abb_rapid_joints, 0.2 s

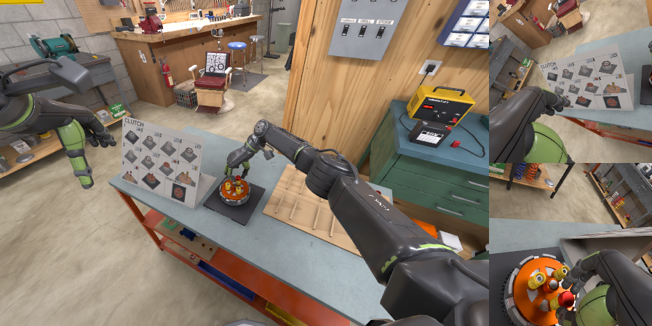R joints 73 13 -71 31 106 -75 -83, 612 -107 111, 0 0 -100, -1 100 0, 24, tips 15 28 124, 23 66 125, 6 67 125, -10 40 66, -21 39 59. L joints 103 53 -66 122 81 -101 65, 425 194 426, 0 -1 -100, -100 0 0, 96, tips 15 12 123, 21 -106 124, 4 -106 125, -13 -107 122, -28 -104 102. Torso joints 462. Base. Camera 106 -17 657, 72 -17 -67, -22 -97 0
T_ROB_R: MoveAbsJ [72.5,13.4,-71.0,30.7,105.9,-75.0,-82.6], vmax, fine, tool0;
T_ROB_R: g_MoveTo 23.6;
T_ROB_R: Set_thumb [15.1,27.9,124.1];
T_ROB_R: Set_index [23.4,66.2,124.9];
T_ROB_R: Set_middle [6.3,66.8,125.1];
T_ROB_R: Set_ring [-9.6,39.7,65.7];
T_ROB_R: Set_little [-21.4,39.3,59.3];
T_ROB_L: MoveAbsJ [103.2,52.9,-65.7,122.0,80.6,-101.4,65.3], vmax, fine, tool0;
T_ROB_L: g_MoveTo 96.0;
T_ROB_L: Set_thumb [15.0,12.0,123.1];
T_ROB_L: Set_index [21.1,-105.6,124.2];
T_ROB_L: Set_middle [4.0,-106.2,125.3];
T_ROB_L: Set_ring [-12.6,-106.9,121.5];
T_ROB_L: Set_little [-28.2,-104.4,102.2];
Set_torso [462.0];
Set_base [0.0,0.0,0.0];

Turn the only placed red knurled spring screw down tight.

T_ROB_R: MoveAbsJ [72.7,13.0,-71.0,29.6,105.9,-75.5,-83.4], vmax, fine, tool0;
T_ROB_R: g_MoveTo 23.3;
T_ROB_R: Set_thumb [14.9,27.8,124.1];
T_ROB_R: Set_middle [6.4,66.7,125.1];
T_ROB_R: Set_ring [-9.6,39.7,66.2];
T_ROB_R: Set_little [-21.5,39.4,59.2];
Set_base [0.0,-0.1,0.0];
